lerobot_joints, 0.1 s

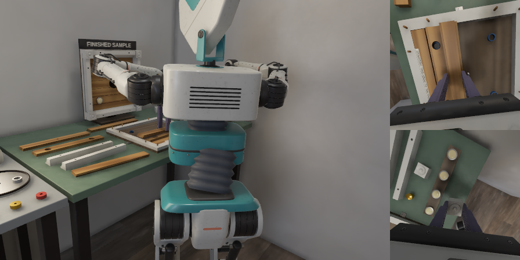R joints 100 28 -97 63 -82 92 -116, 587 -219 104, 0 0 -100, -49 -87 0, 41. L joints 102 36 -104 106 -82 82 22, 432 149 49, -3 2 -100, 71 70 0, 41. Torso joints 281. Base. Camera -940 188 476, 94 -14 -30, -13 -99 6
{"right_j1.pos": 99.6, "right_j2.pos": 28.5, "right_j3.pos": -96.9, "right_j4.pos": 63.4, "right_j5.pos": -81.6, "right_j6.pos": 91.8, "right_j7.pos": -116.3, "right_grip.pos": 32, "left_j1.pos": 101.8, "left_j2.pos": 36.3, "left_j3.pos": -104.2, "left_j4.pos": 105.6, "left_j5.pos": -81.7, "left_j6.pos": 82.3, "left_j7.pos": 21.9, "left_grip.pos": 32, "t1.pos": 281.0, "forward.pos": 0.0, "left.pos": 0.0, "turn_left.pos": 0.0}

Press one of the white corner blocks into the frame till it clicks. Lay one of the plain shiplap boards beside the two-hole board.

{"right_j1.pos": 99.6, "right_j2.pos": 28.5, "right_j3.pos": -96.9, "right_j4.pos": 63.4, "right_j5.pos": -81.6, "right_j6.pos": 91.8, "right_j7.pos": -116.3, "right_grip.pos": 26, "left_j1.pos": 101.5, "left_j2.pos": 37.0, "left_j3.pos": -104.2, "left_j4.pos": 106.3, "left_j5.pos": -82.6, "left_j6.pos": 81.2, "left_j7.pos": 22.1, "left_grip.pos": 25, "t1.pos": 281.1, "forward.pos": 0.0, "left.pos": 0.0, "turn_left.pos": 0.0}
